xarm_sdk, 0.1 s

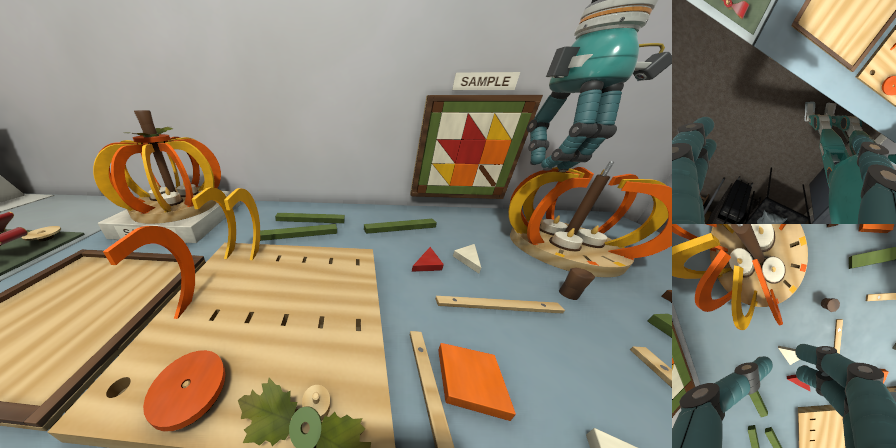R 367 -481 162, -1 6 -100, -87 50 4, 22, tips 0 -20 145, 12 19 147, -12 19 146. L 299 371 316, 0 0 -100, 0 -100 0, 126, tips 0 75 145, 12 -74 147, -12 -74 147. Base. Head -25 29. Camera 190 -39 235, 79 -37 -48, -43 -90 0
right.set_servo_cartesian([366.9, -480.9, 161.6, 177.7, 2.7, -120.1])
right.set_gripper_position(146)
right.move_thumb(0.0, -19.8, 145.3)
right.move_index(11.5, 19.0, 146.7)
right.move_middle(-11.5, 19.1, 146.4)
left.set_servo_cartesian([299.0, 370.6, 316.5, 179.9, -0.3, 0.1])
left.set_gripper_position(850)
left.move_thumb(0.0, 75.1, 145.4)
left.move_index(11.5, -74.0, 146.6)
left.move_middle(-11.5, -74.0, 146.6)
base.move(0.0, 0.0, 0.0)
head.move(-25.3, 28.6)

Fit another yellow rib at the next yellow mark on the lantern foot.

right.set_servo_cartesian([390.1, -417.8, 164.5, 178.1, 2.8, -132.9])
right.set_gripper_position(164)
right.move_thumb(0.0, -21.0, 145.3)
right.move_index(11.5, 19.6, 146.5)
right.move_middle(-11.5, 20.3, 146.6)
left.set_servo_cartesian([299.4, 370.8, 316.3, 179.9, -0.3, 0.1])
base.move(0.1, 0.1, 0.0)
